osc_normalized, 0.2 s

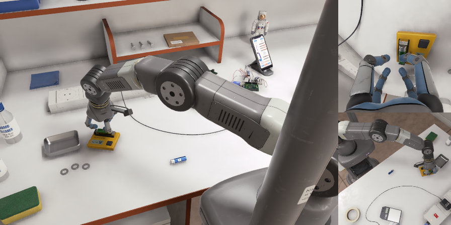R 512 353 58, 36 6 -93, -30 95 -5, 32, tips 0 -22 123, 22 0 123, 0 23 123, -23 0 123. Camera -201 340 662, 73 -23 -64, -31 -95 -1

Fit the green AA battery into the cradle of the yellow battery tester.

[0.022, 0.000, -0.033, 0.015, -0.007, 0.000, 0.49, 0.000, 0.000, 0.000, -0.001, 0.000, 0.007, 0.000, 0.000, 0.000, 0.000, 0.000, 0.000]
